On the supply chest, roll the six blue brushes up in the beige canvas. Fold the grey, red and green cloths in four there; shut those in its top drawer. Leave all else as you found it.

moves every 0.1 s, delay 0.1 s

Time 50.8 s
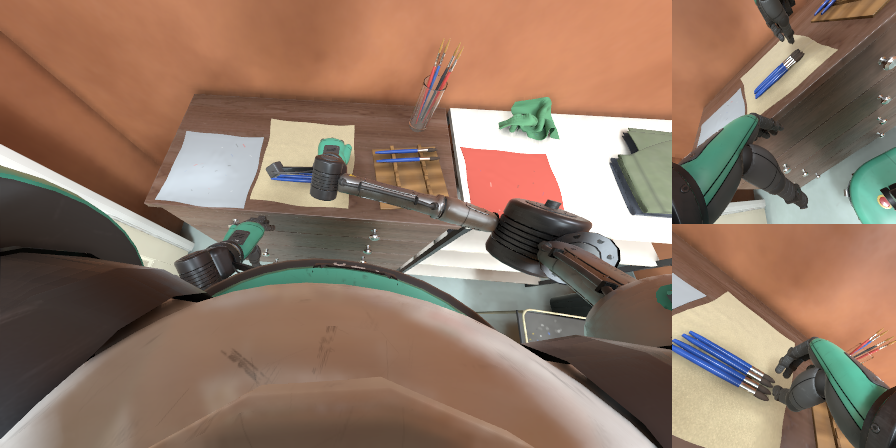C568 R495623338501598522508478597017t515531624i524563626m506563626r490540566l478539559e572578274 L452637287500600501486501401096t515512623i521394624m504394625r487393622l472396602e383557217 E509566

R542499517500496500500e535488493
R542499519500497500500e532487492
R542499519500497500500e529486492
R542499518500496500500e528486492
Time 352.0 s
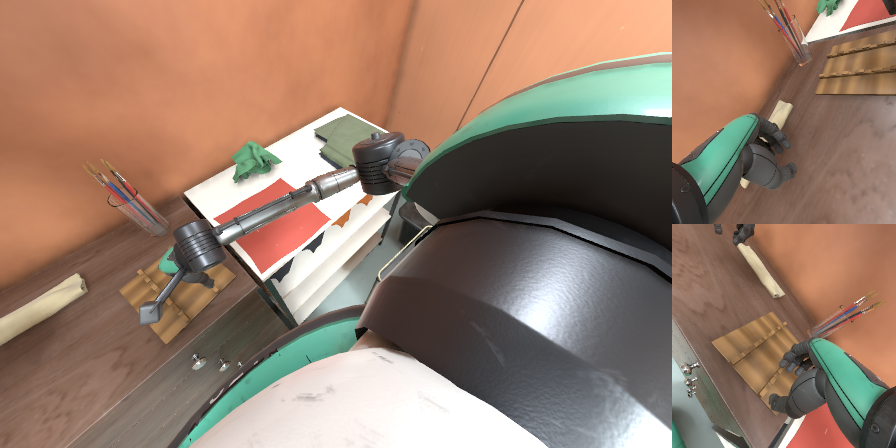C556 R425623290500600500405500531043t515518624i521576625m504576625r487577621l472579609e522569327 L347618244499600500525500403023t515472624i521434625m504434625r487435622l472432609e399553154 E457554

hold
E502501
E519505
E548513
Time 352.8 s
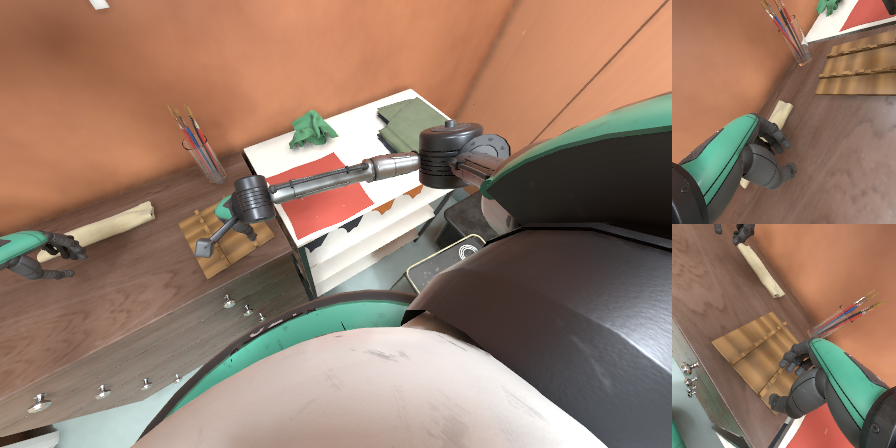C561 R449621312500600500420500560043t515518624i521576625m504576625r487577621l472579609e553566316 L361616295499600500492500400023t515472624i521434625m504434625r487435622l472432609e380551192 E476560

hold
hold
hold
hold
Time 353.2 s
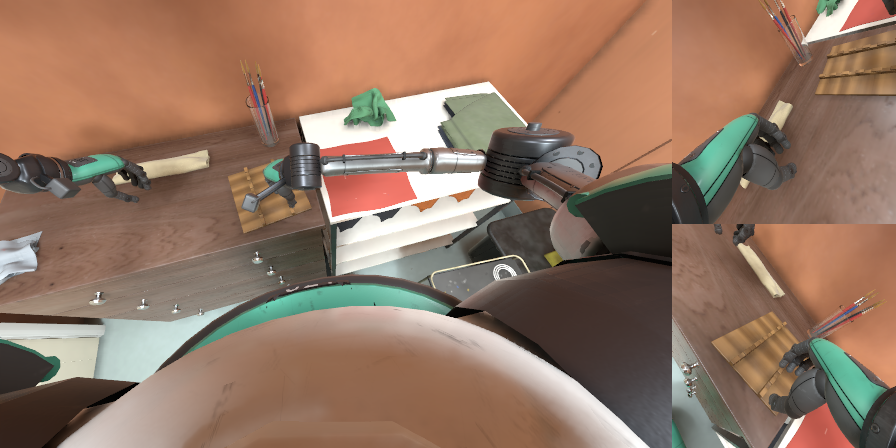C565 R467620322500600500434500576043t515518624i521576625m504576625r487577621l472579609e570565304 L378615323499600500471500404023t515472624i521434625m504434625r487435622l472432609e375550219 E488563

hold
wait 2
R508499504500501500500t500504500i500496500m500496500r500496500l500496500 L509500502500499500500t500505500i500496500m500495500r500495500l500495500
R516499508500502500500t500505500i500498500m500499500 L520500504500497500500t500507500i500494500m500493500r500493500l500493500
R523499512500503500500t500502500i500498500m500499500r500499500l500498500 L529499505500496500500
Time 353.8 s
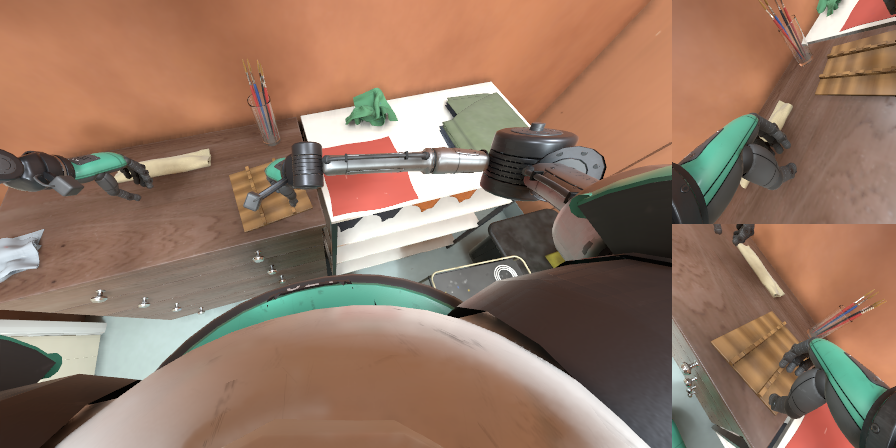C565 R469620323500600500435500576042t515518624i521575625m504575625r487576621l472578609e571565303 L379615324499600500471500404025t515473624i521433625m504433625r487433622l472431609e376550220 E488563

R528498514500504500500t500502500i500499500m500499500r500499500l500499500 L534499506500495500500i500497500
R532498516500505500500t500506499i500496500m500498500 L539500508500495500500
R534498518500505500500t500501500i500499500m499500500 L543501509500494500500
R534499518499505500500t500498500m500499500e525488494 L545500510500494500500
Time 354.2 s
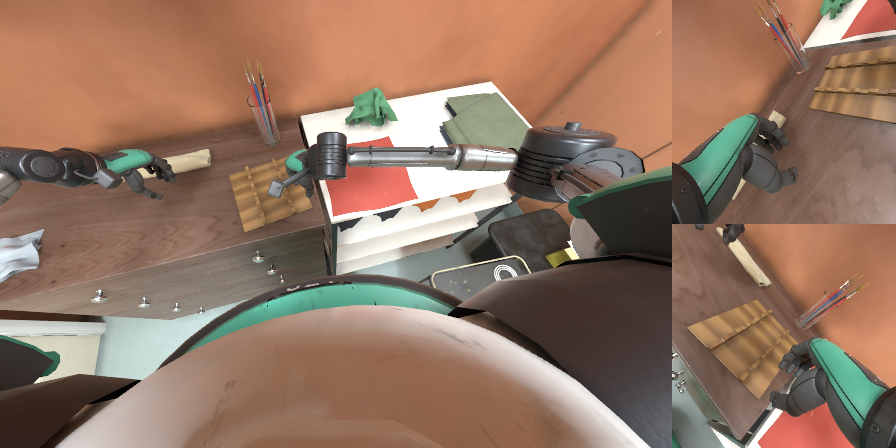C565 R480619329500600500440500580035t515523624i521572625m504573625r487574621l472575609e581563301 L393615327500600500478500402036t515479624i521428625m504428625r487428622l472425609e376553221 E488563

R534499518499506500500e524487493 L545501509500494500500
R534498518500506500500 L545501509500494500500
R534498518500505499500 L544500510500494500500
R533500517500505499500 L544502509500494500500
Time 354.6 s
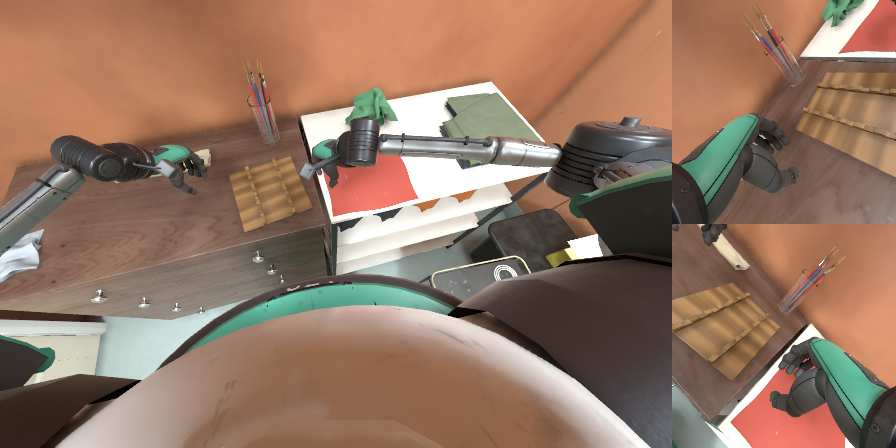C565 R495619337500600499447500585036t515521624i521572625m504572625r487573621l472575609e592558297 L413615331500600500487500401036t515479624i521428625m504428625r487428622l472425609e381562227 E488563

R533500517500506500500 L544502510500494500500
R532499516500506500500 L544502510500494500500
R532499516500505500500 L544502509500494500500
R532500516500505500500 L544502509500494500500
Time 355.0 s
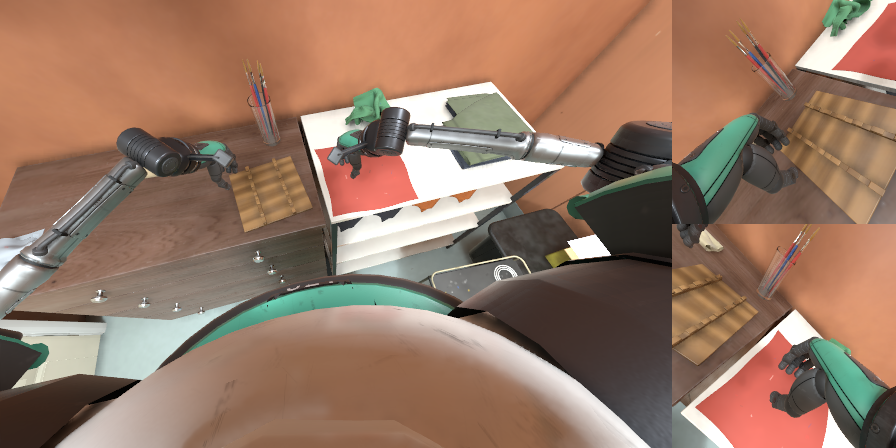C565 R511619345500600499455501589036t515521624i521572625m504572625r487573621l472575609e602553292 L435617336500600500498500400036t515479624i521428625m504428625r487428622l472425609e393575239 E488563

R531500515500505500500 L544502510500494500500
R530500515500505499500e511490493 L544503510500494500500
R530501515500505499500e510489494 L544504510500494500500
R529503515500505500500 L543506510501494500500
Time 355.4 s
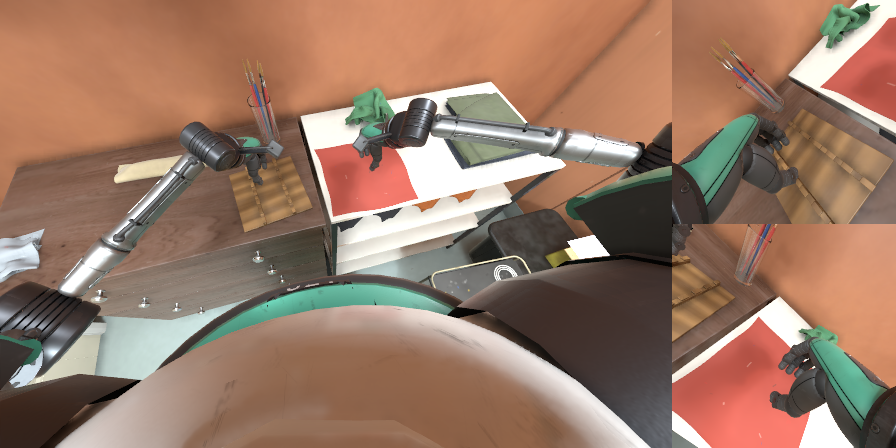C565 R523619351500600499461501592036t515521624i521572625m504572625r487573621l472575609e606550289 L452618340500600499506499400036t515479624i521428625m504428625r487428622l472425609e403581247 E488563

R529506514500505500500 L543508510501495500500
R528508513500505500500 L543509511500495500500
R528510513500504500500 L542510511500495500500e536503521
R526511512500504500500 L540511510500495500500e534501518
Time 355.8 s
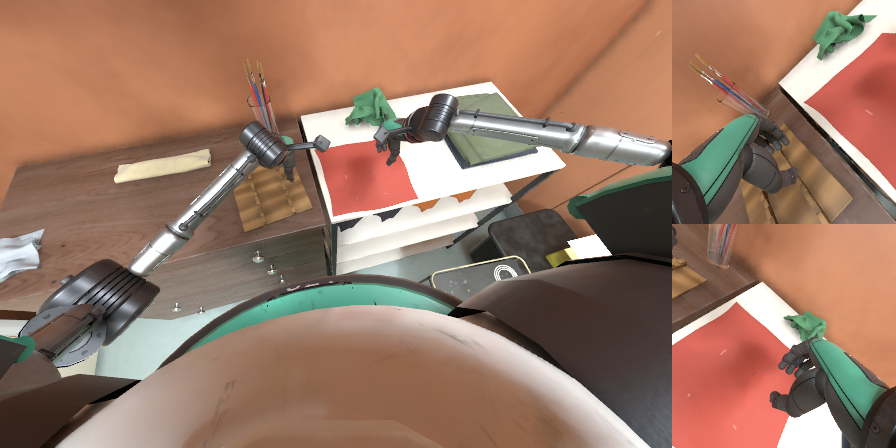C565 R535621358500600499468501595036t515521624i521572625m504572625r487573621l472575609e609547286 L470621345500600500514500401036t515479624i521428625m504428625r487428622l472425609e419585256 E488563

R523510511500504500500 L537511510500495500500e533500515
R520508510500503500500 L532510508500496500500
R517508508500503500500 L526508507501497500500
R513506506 L521506505501497500500
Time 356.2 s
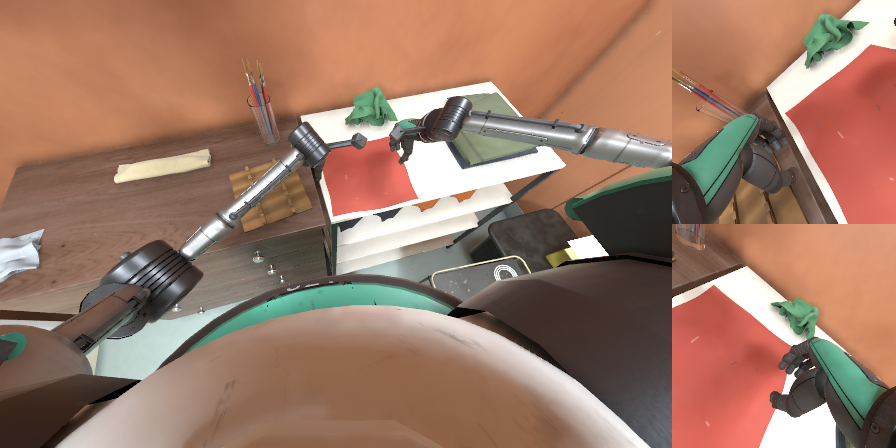C565 R546626363500600498473502596036t515521624i521572625m504572625r487573621l472575609e610547284 L487626350500600499521499402036t515479624i521428625m504428625r487428622l472425609e433585263 E488563

R510504504500502500500 L516505504
R505502502 L509503502500499500500
hold
hold
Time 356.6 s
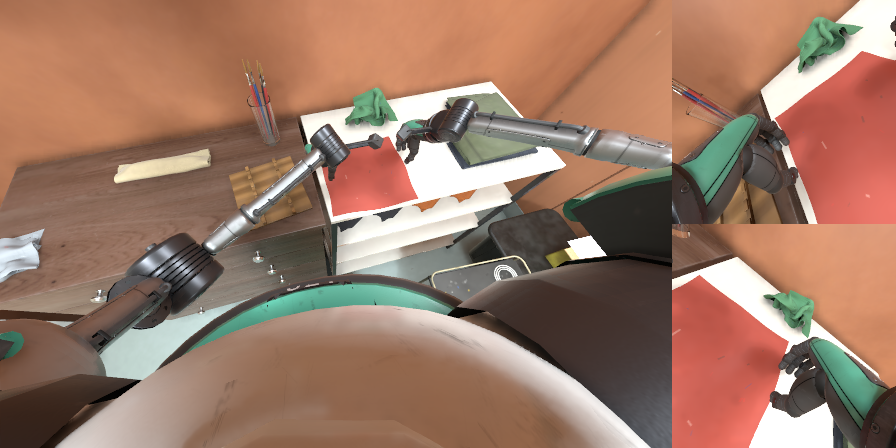C565 R550628365500600498475502597036t515521624i521572625m504572625r487573621l472575609e611547284 L494628351500600500524500403036t515479624i521428625m504428625r487428622l472425609e440585265 E488563

hold
hold
hold
hold
hold
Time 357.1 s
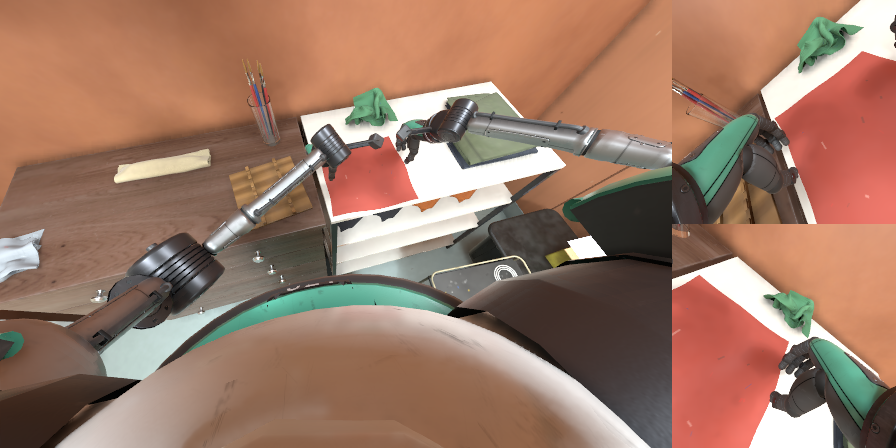C565 R550628365500600498475502597036t515521624i521572625m504572625r487573621l472575609e611547284 L494628352500600500524500403036t515479624i521428625m504428625r487428622l472425609e440585265 E488563

R499504500 L500503501
R499508501 L501507501
R499510501 L502509501
R499511501 L502510502
R500512501501500499500 L501511502
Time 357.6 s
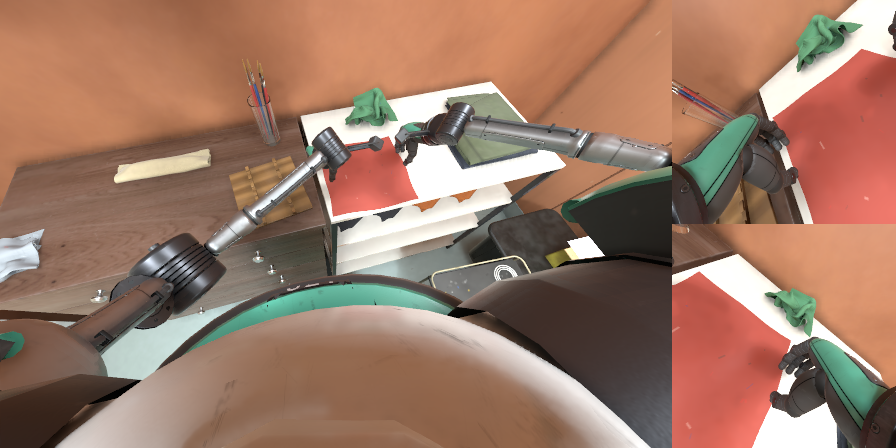C565 R550631365500600498475502597036t515521624i521572625m504572625r487573621l472575609e610549285 L494631352500600500524500403036t515479624i521428625m504428625r487428622l472425609e441585265 E488563

R500512501 L501510501
R499510501 L502509501
R499507501 L501507501
L500504500
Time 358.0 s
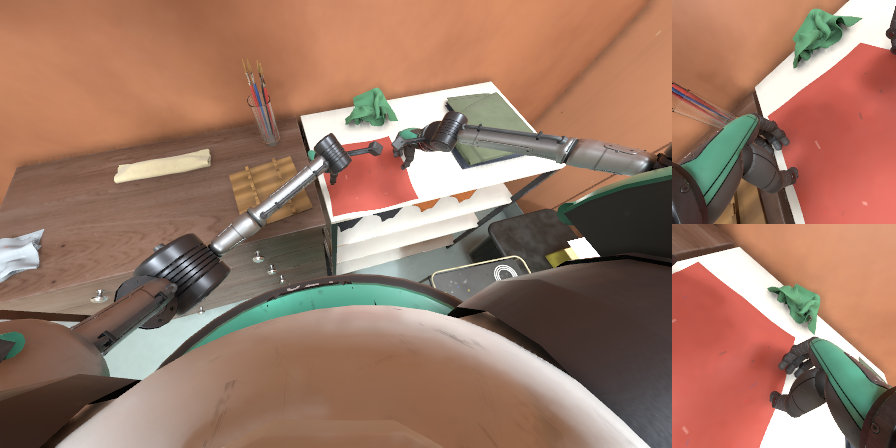C565 R550636366501600499475501597036t515521624i521572625m504572625r487573621l472575609e608551286 L495635353500600500524500403036t515479624i521428625m504428625r487428622l472425609e443585265 E488563

R500501500 L500501500
hold
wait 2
R500501500 L500501500
R500503500 L500503500
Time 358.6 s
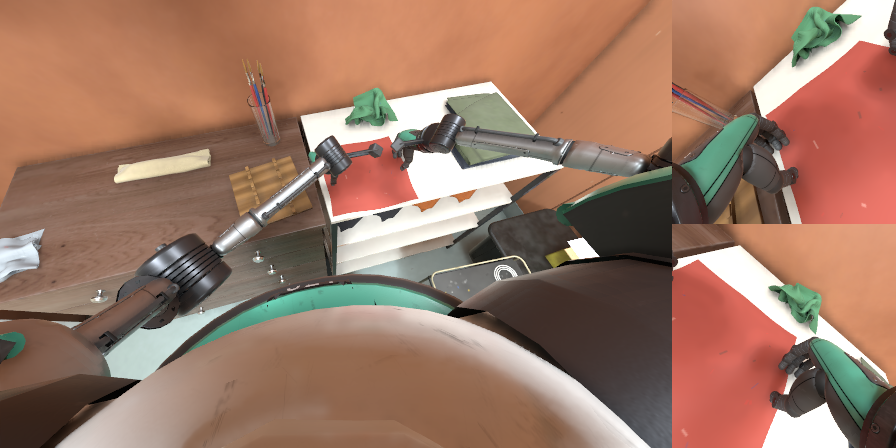C565 R550637366501600499475501597036t515521624i521572625m504572625r487573621l472575609e608552286 L495636353500600500524500403036t515479624i521428625m504428625r487428622l472425609e443585265 E488563

R500504500 L500503500
R500503499 L500503500
R500503499 L500503500
R500503500 L500504499
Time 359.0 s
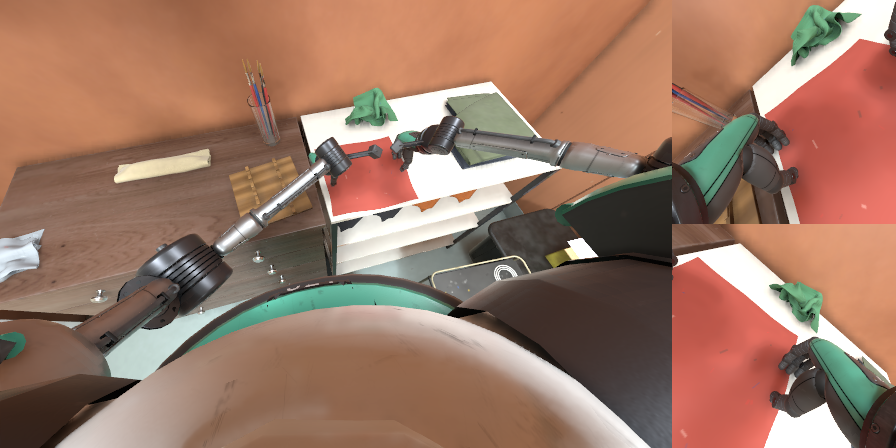C565 R550638366501600499476501597036t515521624i521572625m504572625r487573621l472575609e607552286 L495638353500600500524500403036t515479624i521428625m504428625r487428622l472425609e443585265 E488563

R500504500
R500505500499500500500
hold
Lm500500501
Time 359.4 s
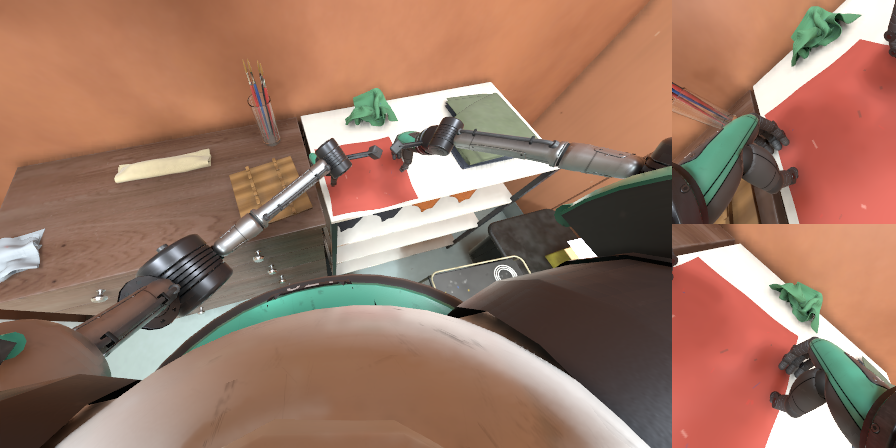C565 R550639366501600499476501597036t515521624i521572625m504572625r487573621l472575609e607553287 L495638354500600501524501403036t515479624i521428625m504428625r487428622l472425609e444585265 E488563

Li501499500
Rm499501501
Rt500503500i500498500m500498500r500498500l501497500 Lt500498500i500502500m500503500r500504500l500503500
Rt500505500i500496500m500496500r500496500l501495500 Lt500496500i500504500m500505500r500506500l500506500
R501504499r500496500l500495500 Lr500506500
Rt501505500i500496500m500496500r500496500l500495500 Lt500496500i500504500m500505500r500506500l501505500
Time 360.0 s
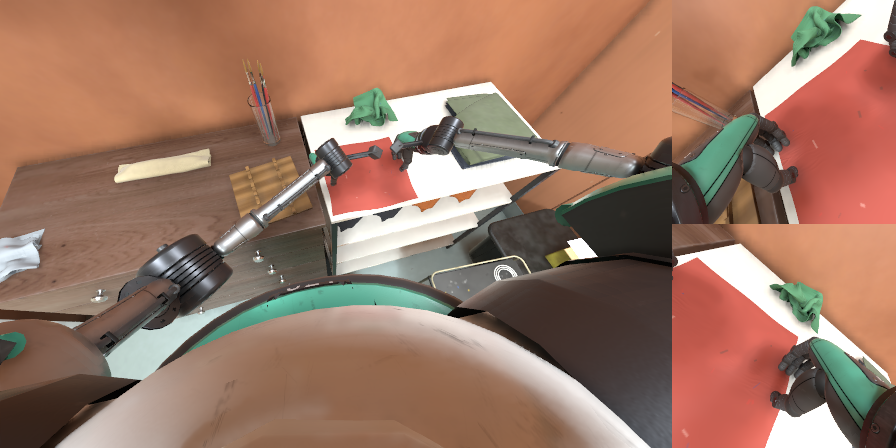C565 R550639366501600499476501597032t514522624i521570625m504569625r487570621l473571609e607553286 L495638354500600501524501403031t515477624i521430625m504431625r487432622l472429609e444585265 E488563

R501504500t501504500i500496500m500496500r500496500l500495500 Lt500496500i500504500m500504500r500506500l501505500
Rt500504500i500496500m500496500r500496500l500495500 L499505499i500504500m500504500r500506500l500505500
Rt500505500i500496500m500496500r500496500l500495500 Lt500496500i500504500m500504500r500506499l500505500
Ri500496500m500496500r500496500l500495500 L499504500t500496500i500504500m500504500r500506499l500505500
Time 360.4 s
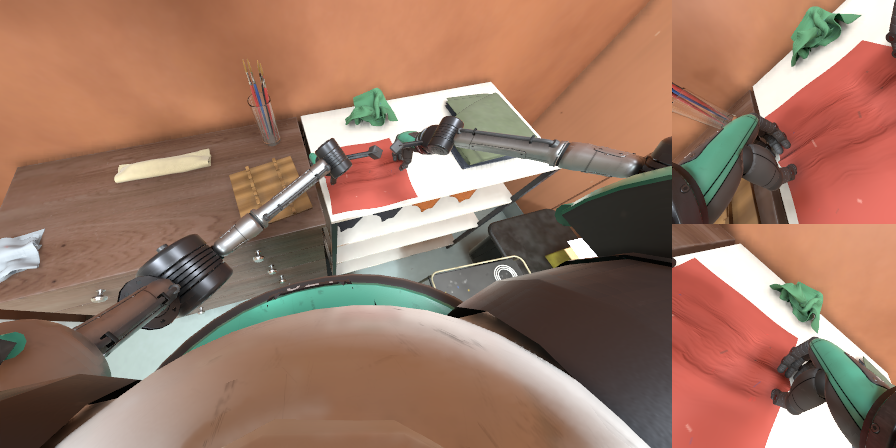C565 R550639366501600499475501597024t515526624i521565625m504565625r487566621l472565609e607553287 L495638354500600501524501403023t515473624i521434625m504436625r487440622l472436609e444585265 E488563

Rt500505500i500496500m500496500r500496500l500495500 Lt500496500i500504500m500504500r500506500l500505500
R501504500t500505500i500495500m500496500r500496500l500495500 Lt500495500i500504500m500504500r500505500l500505500
Rt500506500i500495500m500496500r500496500l500495500 Lt500495500i500504500m500504500r500505500l500505500
Rt501506500i500495500m500496500r500496500l500495500 Lt500495500i500504500m500504500r500505500l500505500
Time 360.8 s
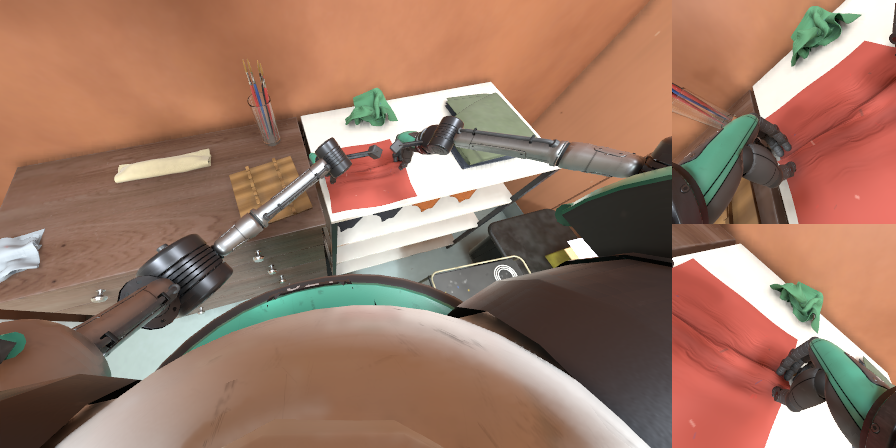C565 R550639366501600499475501597015t514530625i521560625m504560625r487560621l472559609e607553287 L495638354500600500524500403014t515469624i521439625m504441625r487447622l472442609e444585265 E488563

Rt501506500i500495500m500496500r500496500l500495500 L499504499500500500500t500495500i500504500m500504500r500505500l500505500
Rt501507499i500495500m500496500r500496500l500495500 Lt500494500i500504500m500504500r500504500l500505500
Rt500503499i500494500m500495500r500496500l501495500 L499505500t500494500i500504500m500504500l500505500
Ri500493499m500495500r500496500l501496500 L499505501t500493499i500504500m500504500
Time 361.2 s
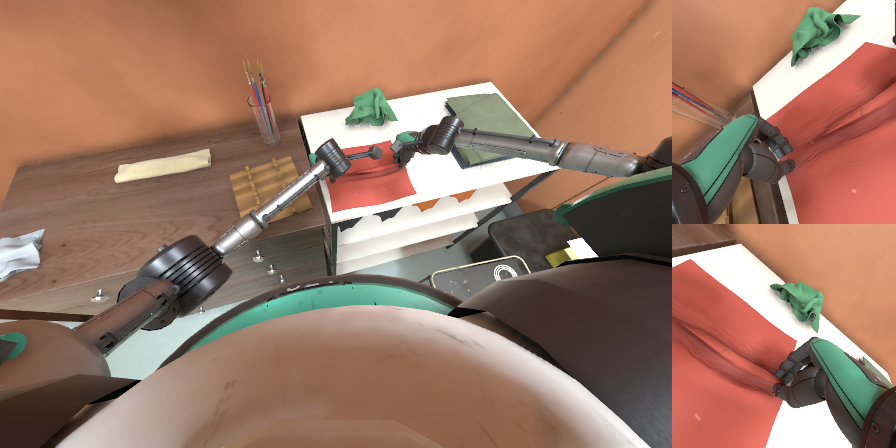C565 R550639366501600499475501597005t515535625i521555626m504555625r487555621l472552609e607553287 L495638353500600501524501403005t515465625i521444625m504446625r487452622l472448609e443585265 E488563

R501504500i500493499m500495500r500495500 Lt500492499i500504500m500505500
Rm500495500r500495500 L498504501t501492499i500505500m500505500
Rt500501500i500498499m500499500r500495500 Lt501497499i500505499m500505500
Rt500507499i500497499m500499499 Lt501495499i500505499m500503500
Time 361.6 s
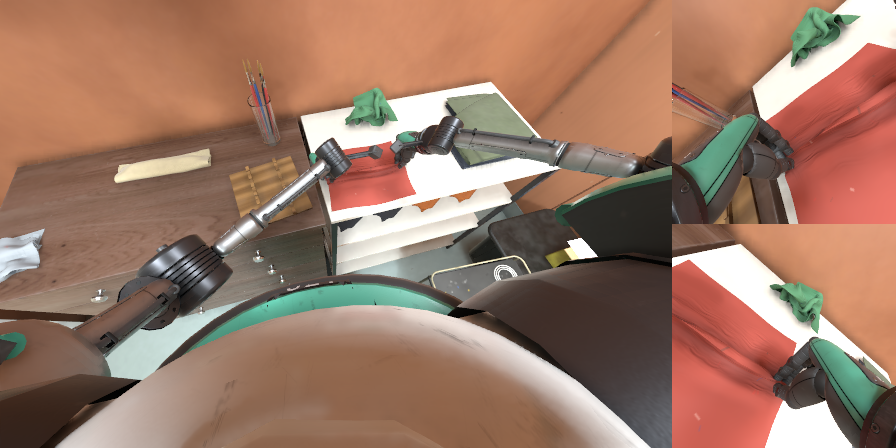C565 R549639366501600499475501597000t515534624i521549625m504549625r487550621l473549609e607553286 L495637353500600501524501403000t514464626i521448626m504449626r487453622l472451609e443585265 E488563

R501505499t501512497i500495498m500499499 Lt501489497m500502499
Rt501512497i500494498m500498499 L499504499t502483495i499505498m500502498
R501504500t501512497m500497499 Lt502482495i499506498m500503498
hold
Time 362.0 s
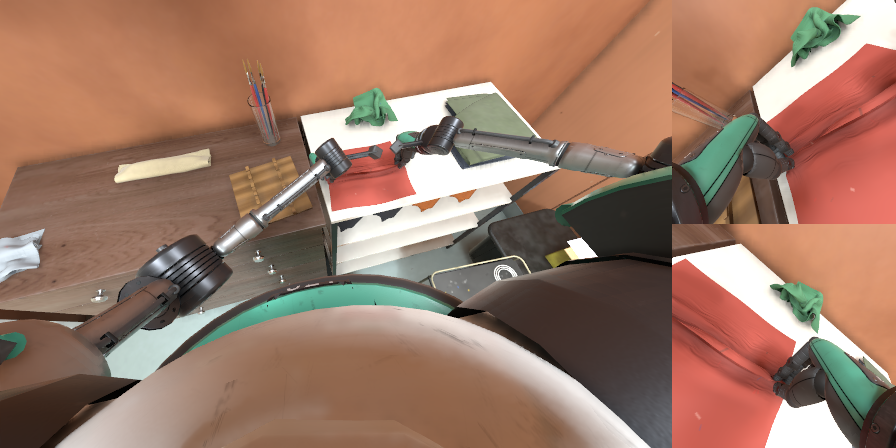C565 R549639366501600499475501597000t515536625i522549625m504550625r487547621l473549609e607553287 L495638353500600501524501403000t514463626i521449626m504450626r487453622l472451609e443585265 E488563

Rt501512496i499493497
Rt501513496m501497499 Li499507497
L499505501
Ri498492497
L498504500
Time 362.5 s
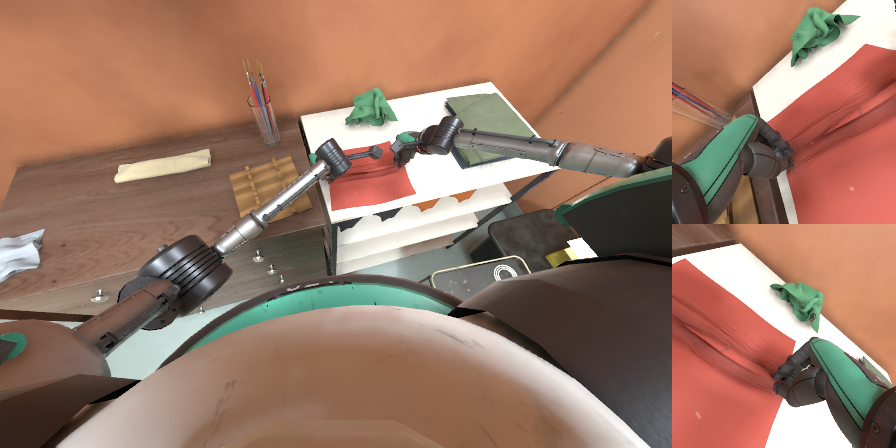C565 R550639366501600499475501597000t515536624i522550625m504549625r487547621l473549609e607553287 L495638354500600501524501403000t514462626i521448626m503450626r487453622l472451609e444585265 E488563

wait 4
L499505501
hold
hold
R501500500 L498501500
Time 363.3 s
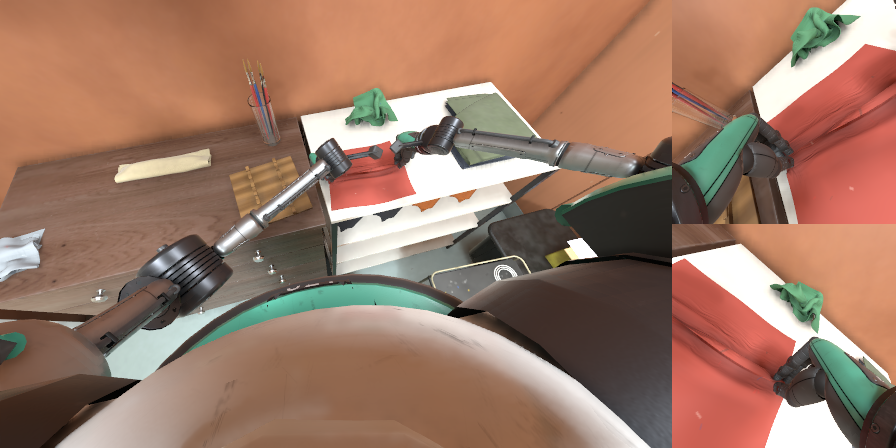C565 R549639366501600499475501597000t515536625i521550625m504549625r487547621l473549609e607553287 L495638354500600501524501403000t515462626i521448626m503450626r487453622l472451609e444585265 E488563

R501497500 L498497500
R501493501 L499493501
R500489500 L499490500m501504498
R500488500 L500489499
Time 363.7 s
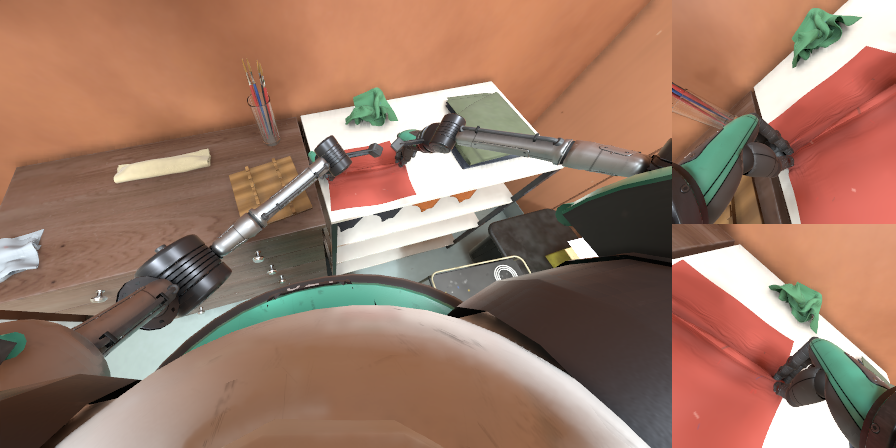C565 R550637365501600498476502597000t515536625i521550625m505549625r487547621l473549609e608552285 L495636353500600500524500403000t515461625i521448626m503450626r487453622l472451609e443585264 E488563

R500489500 L500489499
R500490500 L500491500
R500492500 L500493501
L500496501
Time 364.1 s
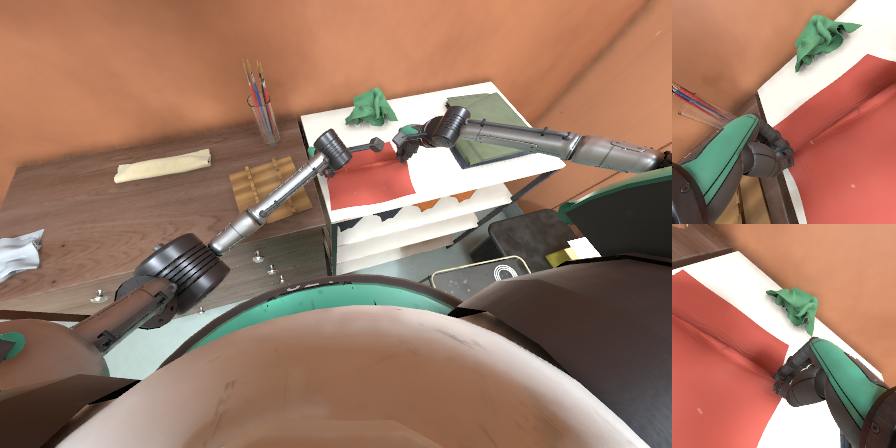C565 R550632366501600499476502597000t515536625i521550625m505549625r487547621l473549609e609550285 L495631353500600500524500403000t515461625i521448626m504450626r487453622l472451609e442585265 E488563

L500498500
hold
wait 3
L499500500
L499501499
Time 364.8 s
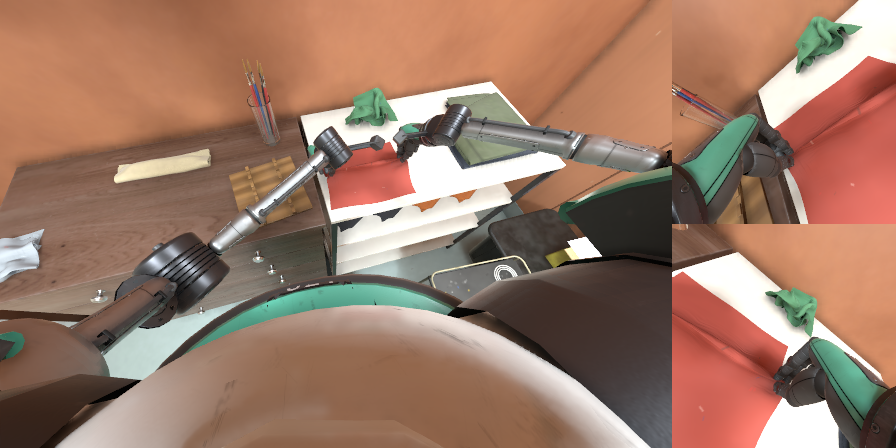C565 R550632366501600499476502597000t515536625i521550625m505549625r487547621l473549609e609550285 L495631353500600500524500403000t515461625i521448626m504450626r487453622l472451609e442585265 E488563

hold
hold
hold
R500491500 L500491500
R500482500 L499482500
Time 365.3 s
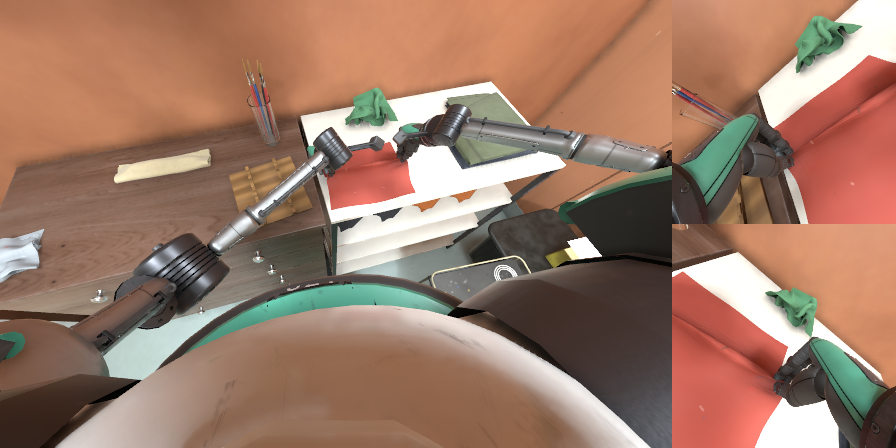C565 R550632366501600499476502597000t515536625i521550625m505549625r487547621l473549609e609550285 L495631353500600500524500403000t515461625i521448626m504450626r487453622l472451609e442585265 E488563

R501474499501500500500 L499474500
R500470499 L499471500
R501468499 L499468500499500500500
R500468498500500501500 L498467499e497492509
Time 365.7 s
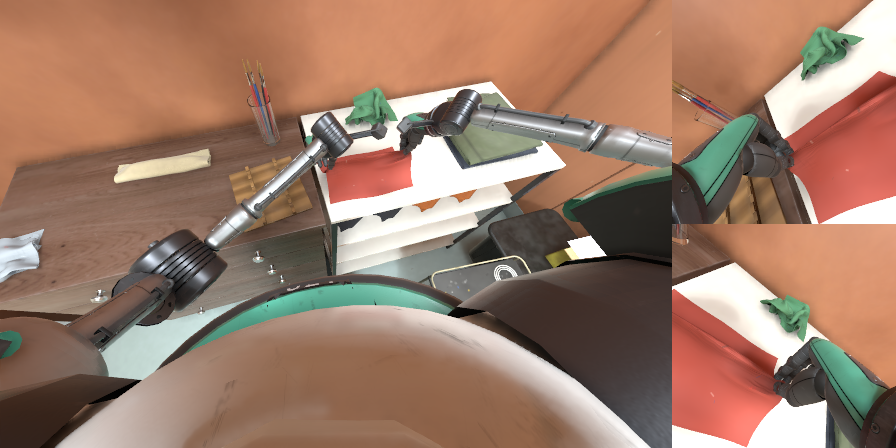C565 R550621366501600500476500597000t515537625i521550625m505549625r487547621l473549609e612546283 L495621353500600501524501403000t515461625i521448626m504450626r487453622l472451609e441584267 E488563

R498467499 L497467499
R495468498500500500500 L493468498
R488467496 L486468496
R480468494 L479469495
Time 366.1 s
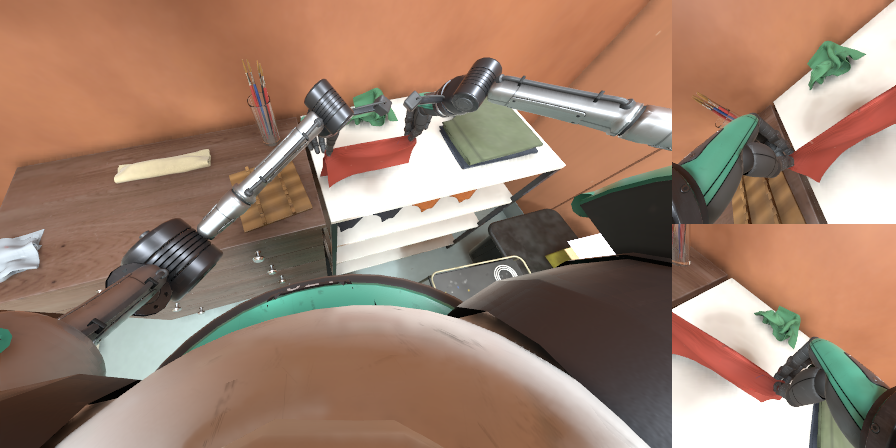C565 R549608365500600500476500597000t515537625i521550625m505549625r487547621l473549609e614541282 L493607352500600500524500403000t515461625i521448626m504450626r487453622l472451609e440581270 E488563

R476475494 L475476494
R474484493 L474484493e476496500
R473491493e491502513 L473491493e470494499
R472496493e489503514 L472496493e472496494
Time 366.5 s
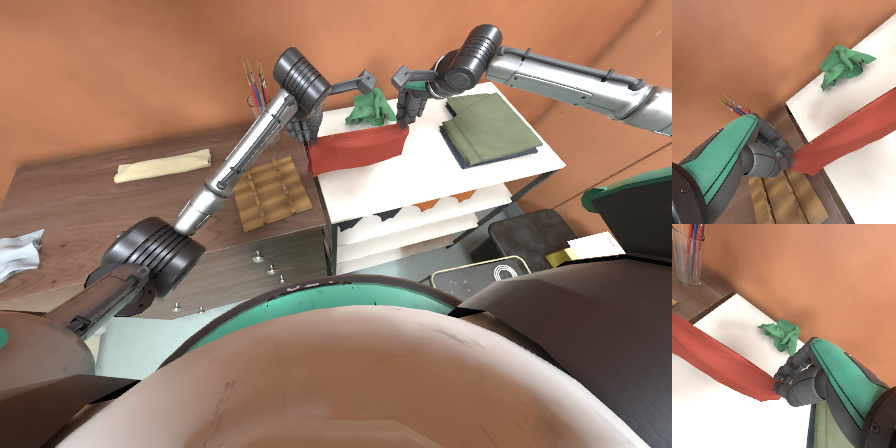C565 R539597362500600500476500597000t515537625i521550625m505549625r487547621l473549609e612541285 L483596350500600500524500403000t515461625i521448626m504450626r487453622l472451609e432579270 E488563

R471498494 L471499493e476500490
R470500493 L469499492
R468500492 L468499492
R467499492 L467499492
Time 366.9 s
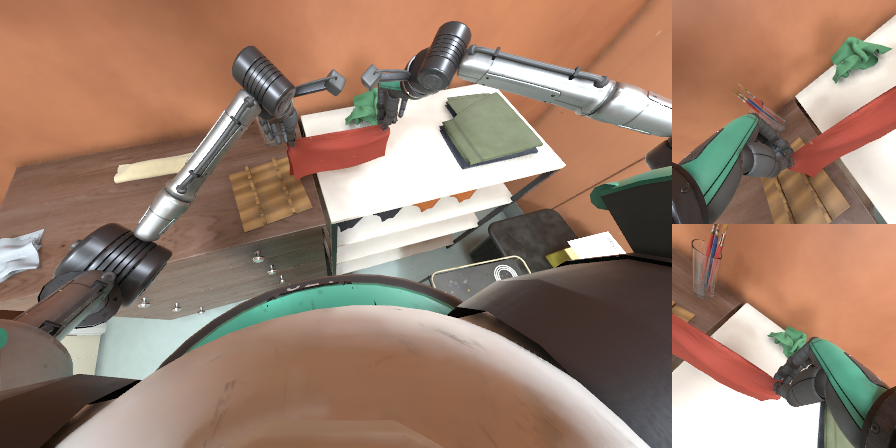C565 R526596359500600500476500597000t515537625i521550625m505549625r487547621l473549609e606543291 L471595346500600500525500403000t515461625i521448626m504450626r487453622l472451609e421579266 E488563

R469499492 L468500492
R472499493 L472500493
R478500495 L478500495
R484500496 L483500496
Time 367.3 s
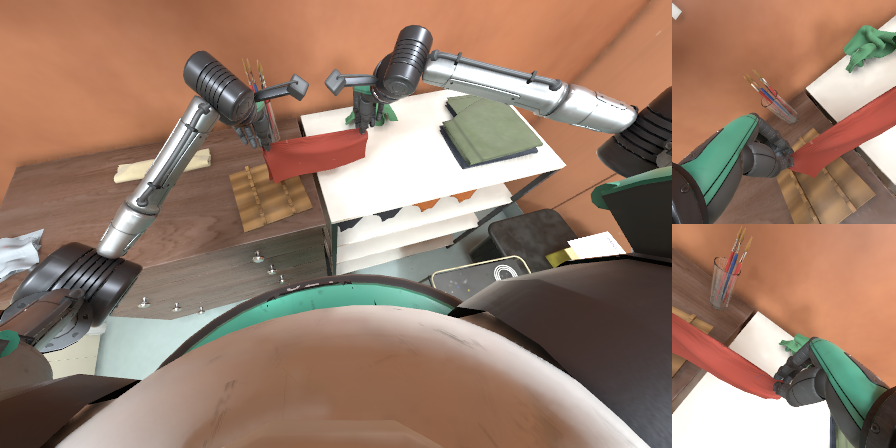C565 R513595356500600500476500597000t515537625i521550625m505549625r487547621l473549609e598547297 L457595343500600500525500403000t515461625i521448626m504450626r487453622l472451609e412579259 E488563

R491500497e494499505 L491500498
hold
L500500500
hold
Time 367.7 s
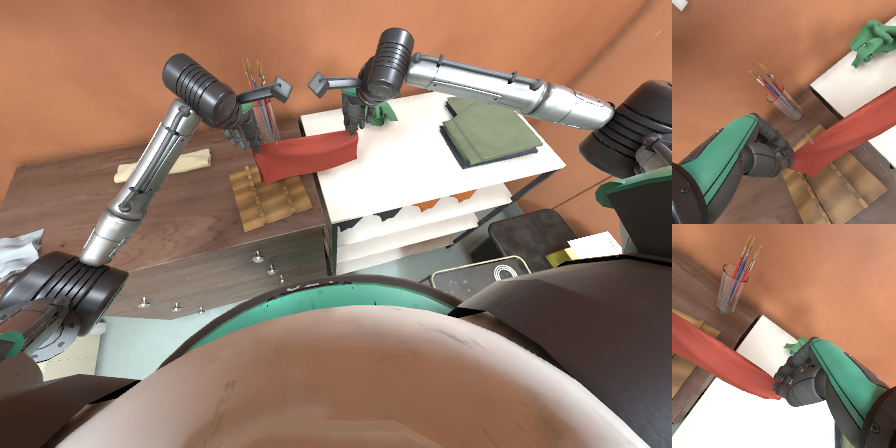C565 R508595354500600500476500597000t515537625i521550625m505549625r487547621l473549609e595548300 L453595342500600500524500403000t515461625i521448626m504450626r487453622l472451609e409579257 E488563

hold
hold
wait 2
B500502500
B500507500
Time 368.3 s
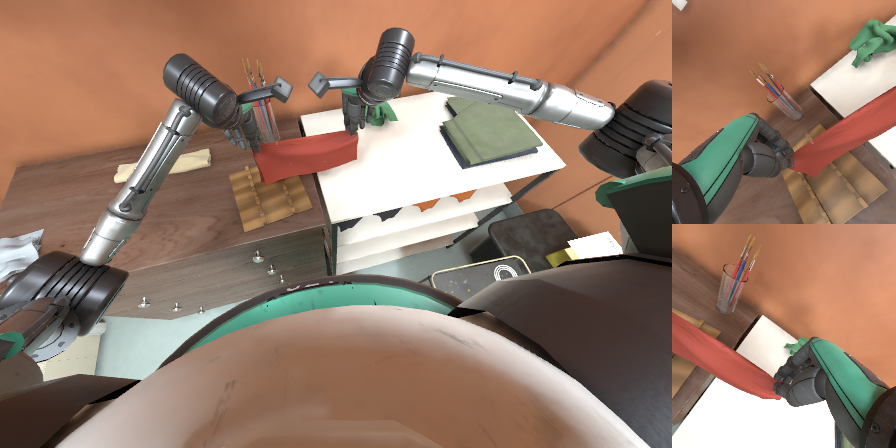C565 R508595354500600500476500597000t515537625i521550625m505549625r487547621l473549609e595548300 L453595342500600500525500403000t515461625i521448626m504450626r487453622l472451609e409579257 E488563

B500514500
B500522500
B500529500
B500536500
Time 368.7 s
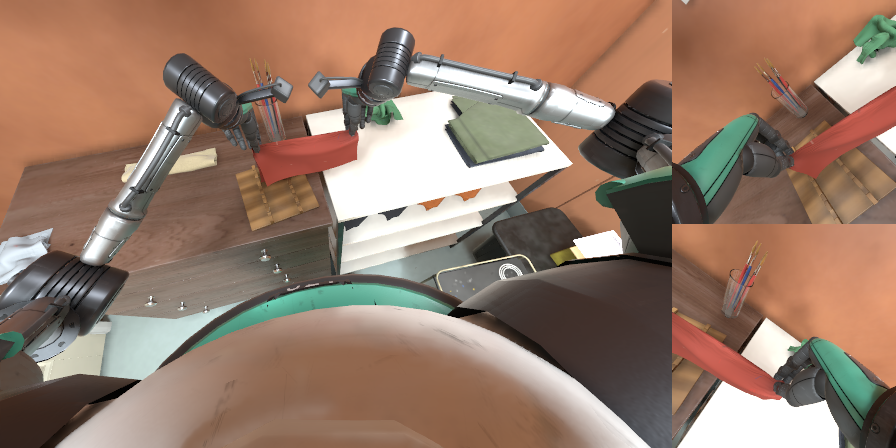C565 R508595354500600500476500597000t515537625i521550625m505549625r487547621l473549609e596548300 L453595342500600500525500403000t515461625i521448626m504450626r487453622l472451609e409579257 E488563

B499541500
B499546500
B500551500
B500555500
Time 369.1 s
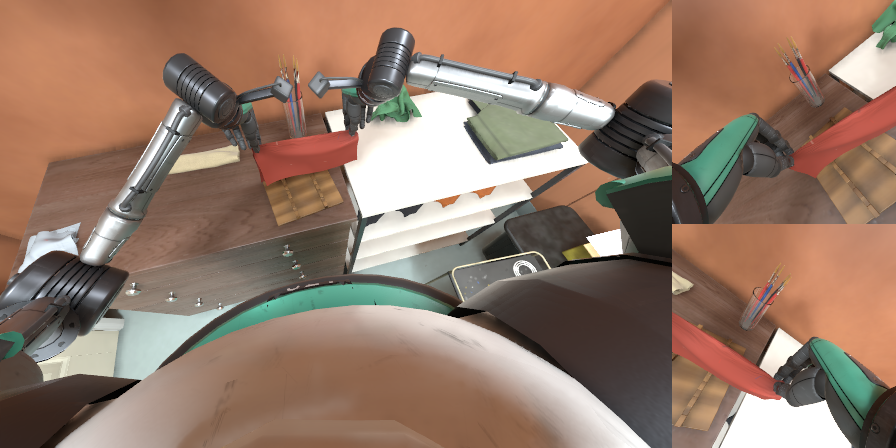C565 R508595354500600500476500597000t515537625i521550625m505549625r487547621l473549609e597548300 L453595342500600500525500403000t515461625i521448626m504450626r487453622l472451609e411579257 E488563

B500557500
B500559500
B500561500
B499561499
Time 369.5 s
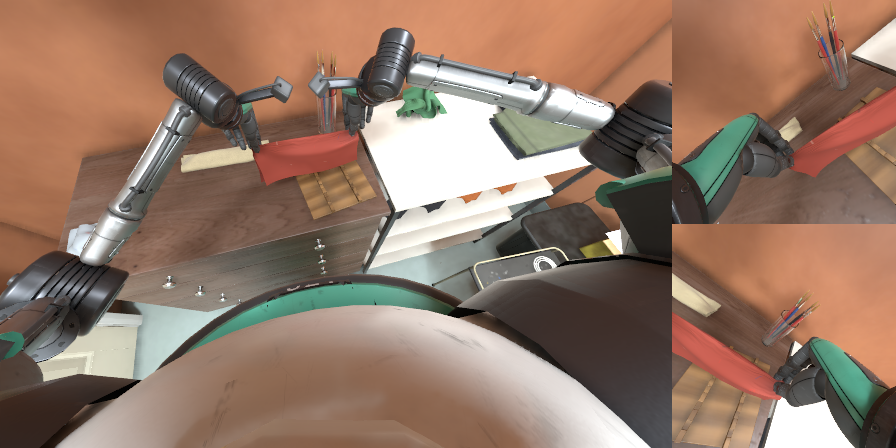C565 R508595354500600500476500597000t515537625i521550625m505549625r487547621l473549609e598548300 L453595342500600500525500403000t515461625i521448626m504450626r487453622l472451609e412579257 E488563

L499499499 B499559499
B499557500
B500555501
B500552500
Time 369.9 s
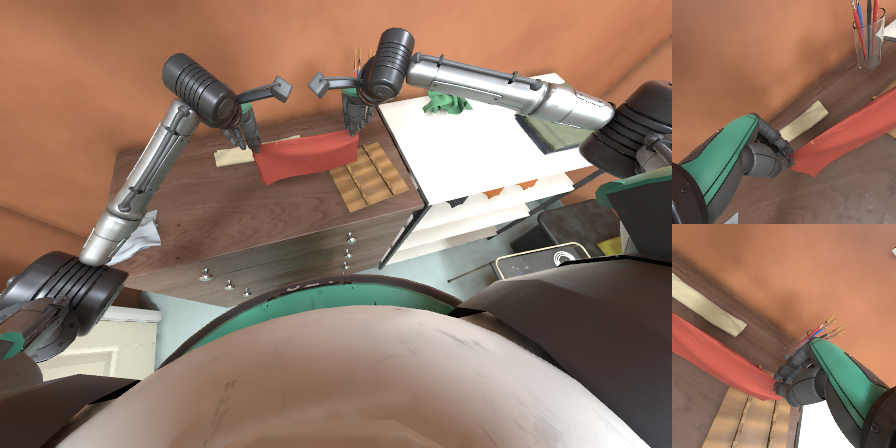C565 R508595355500600500476500597000t515537625i521550625m505549625r487547621l473549609e598548301 L453595342500600500525500403000t515461625i521448626m504450626r487453622l472451609e412579257 E488563

R501500501 B500547500
B500541500
B500535500
B499529500
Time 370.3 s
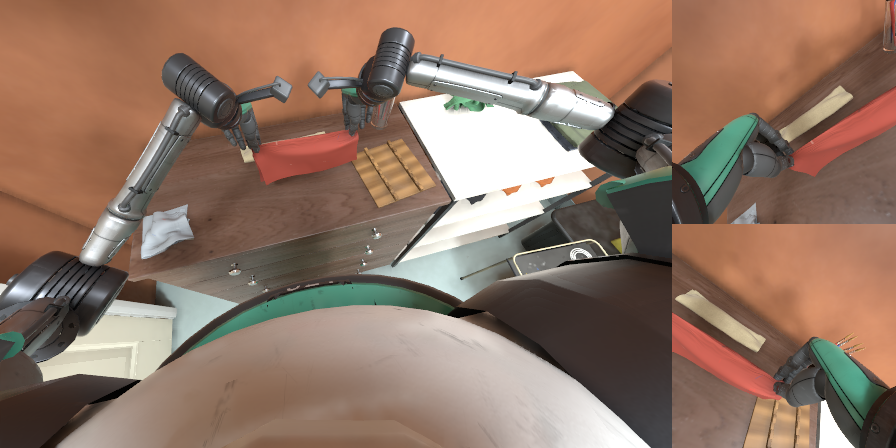C565 R508595355501600500476500597000t515537625i521550625m505549625r487547621l473549609e598548300 L453595342501600500525500403000t515461625i521448626m504450626r487453622l472451609e411579257 E488563

B499523500
B500515500
B500508500
hold
